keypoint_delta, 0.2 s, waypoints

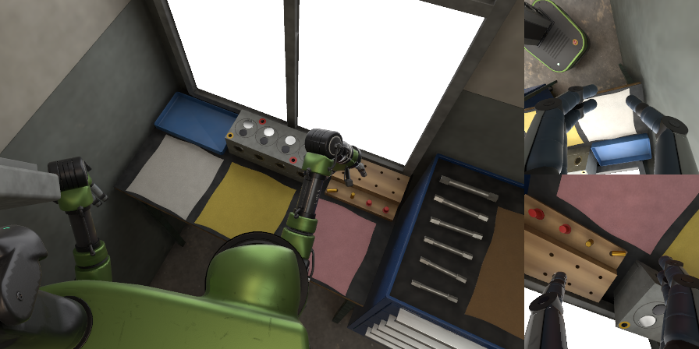R 159 1128 532, -2 100 0, -99 -2 -15, 126, tips 0 -75 146, 12 73 147, -12 74 147. L -561 1033 462, 0 100 0, -69 0 72, 40, tips 0 29 146, 12 -28 147, -12 -28 147. Base. Camera 1247, -6 90 44, 100 7 0

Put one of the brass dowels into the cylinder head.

R501500499497498501507501501t500508499i500492499m500492499 L501501500502499496495499503t500500500i500500500m500500500 B500500500
